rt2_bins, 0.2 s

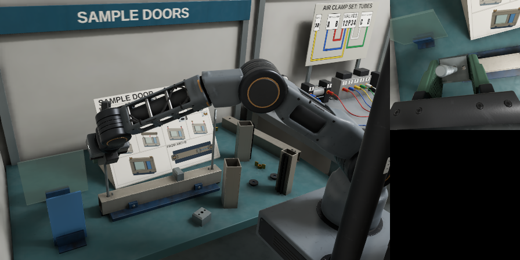R 476 505 963, 69 -2 -73, -3 -100 0, 43. Base. Camera -373 704 1453, 78 -44 -44, -48 -88 3

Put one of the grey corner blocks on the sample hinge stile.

0 128 128 93 128 128 128 182 128 128 128
